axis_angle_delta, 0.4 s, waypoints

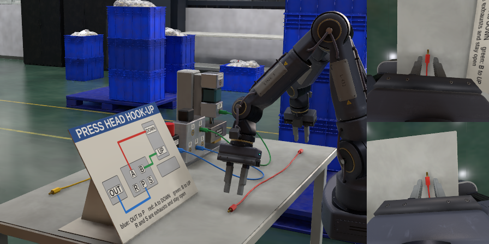R 319 -371 60, -4 -38 -93, -99 11 0, 29. L 388 300 60, 4 36 -93, 99 -11 0, 29. Camera -16 1720 569, 36 -91 -21, -93 -37 1

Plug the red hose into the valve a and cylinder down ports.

right position: 0.1 0.1 -4.5; rotation: 0.49 -0.45 0.75 0.3
left position: 0.0 -0.1 -4.4; rotation: 0.94 -0.34 -0.06 0.8
